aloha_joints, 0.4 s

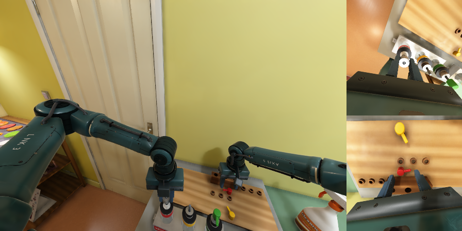R joints 87 20 -111 71 -85 68 39, 536 -110 61, -1 0 -100, -22 98 0, 53. L joints 103 40 -110 127 90 -75 100, 342 127 163, 1 0 -100, 26 -97 0, 25. Torso joints 330. Base. Camera 117 28 588, 86 28 -42, 31 -95 0
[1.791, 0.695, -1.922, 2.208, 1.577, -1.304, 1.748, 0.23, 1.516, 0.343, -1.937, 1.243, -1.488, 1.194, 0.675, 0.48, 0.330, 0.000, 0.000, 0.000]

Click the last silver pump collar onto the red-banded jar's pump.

[1.787, 0.692, -1.927, 2.211, 1.562, -1.301, 1.756, 0.12, 1.516, 0.343, -1.937, 1.243, -1.488, 1.194, 0.675, 0.48, 0.330, 0.000, 0.000, 0.000]
